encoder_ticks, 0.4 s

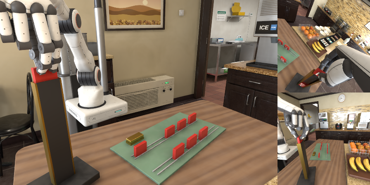R joints 43 29 46 1 99 -83, 625 -352 348, 2 1 -100, 98 21 2, 7, tips 22 51 176, 34 80 178, 8 80 178, -15 61 80, -31 59 72. Torso joints 430. Camera 1095 -450 421, -74 59 -32, 62 78 -2
2536,2374,2575,2057,3169,1105,7,22,51,176,34,80,178,8,80,178,-15,61,80,-31,59,72,430

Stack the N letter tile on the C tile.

2536,2363,2606,2069,3144,1104,0,22,55,175,33,77,177,8,77,177,-15,61,79,-30,59,73,430
